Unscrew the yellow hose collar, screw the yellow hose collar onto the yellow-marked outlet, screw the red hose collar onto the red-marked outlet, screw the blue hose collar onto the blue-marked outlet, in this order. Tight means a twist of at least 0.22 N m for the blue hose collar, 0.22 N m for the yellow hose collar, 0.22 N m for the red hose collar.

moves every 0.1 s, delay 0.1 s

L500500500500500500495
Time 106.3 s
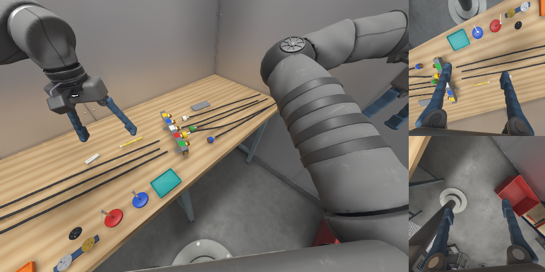C545 R625568327500600500600500510124e544524329 L429574326500600500402500482124e366515271

L505503507500496501500
L512509518500489502487
L521514531499480503500
L526518539498473504478
L529519542498468504500
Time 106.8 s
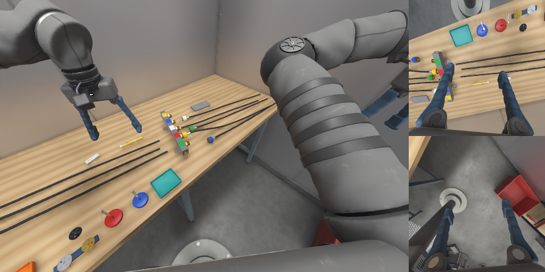C545 R625568327500600500600500510124e544524329 L434578334497600498407497464102e372514280

L529520542498466505492
L528519540498465504500
L526518538498465504492
L525517536497464504500
L525517535497464504492
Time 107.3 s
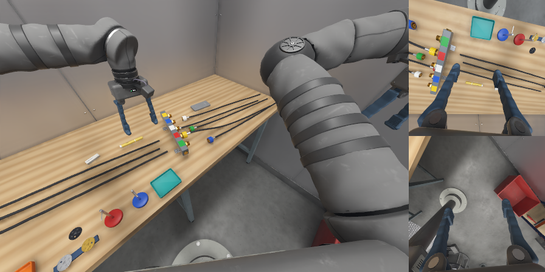C545 R625568327500600500600500510124e544524329 L445585350493599491434489425086e389516298

L525516535496464503500
L525516535496465502492
L525517535496465502500
L525517534496465502491
L526518535495464501500
